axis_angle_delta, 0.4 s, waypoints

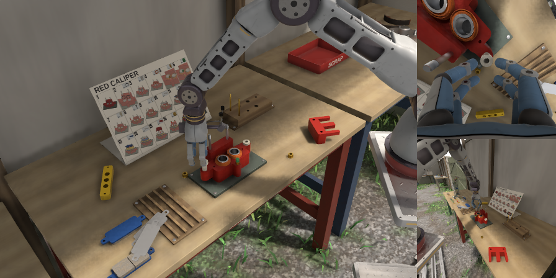R 814 -80 934, 1 0 -100, -6 100 0, 30, tips 18 -23 147, 18 23 147, -18 22 146, -18 -22 147. Base. Camera 626 873 1752, 12 -78 -61, -99 -12 -5

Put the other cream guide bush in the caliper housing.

position: 0.0 0.0 0.1; rotation: 0.17 0.98 0.10 0.1; gripper: 1.2; thumb: 0.0 1.1 0.0; index: 0.0 -1.1 0.0; middle: 0.0 -1.0 0.0; ring: 0.0 1.0 0.0
base: 0.0 0.0 0.0
